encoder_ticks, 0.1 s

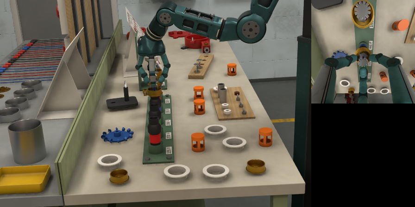R joints 47 18 90 -13 -70 -160, 379 -356 168, 0 0 -100, -39 92 0, 36, tips 0 -26 152, 23 13 152, -23 13 152. Torso joints 811. Base. Camera 1244 934 668, -52 -78 -35, -81 58 -7
2583,2251,3073,1896,1250,228,36,0,-26,152,23,13,152,-23,13,152,811,0,0,2048

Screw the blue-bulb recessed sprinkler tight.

2583,2252,3071,1896,1251,227,34,0,-24,152,21,12,152,-21,12,152,811,0,0,2048
